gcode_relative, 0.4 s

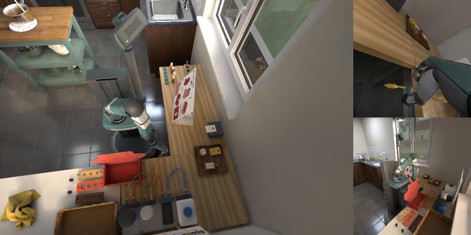R 312 293 767, 12 -4 -99, 55 84 3, 20, tips 16 23 106, 17 72 108, 6 44 74. Base. Camera 640 282 2037, -43 12 -89, 15 99 6

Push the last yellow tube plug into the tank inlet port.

G91 G1 X-6.8 Y-5.8 Z-11.7 A0.5 B0.5 C-0.7 S19.8
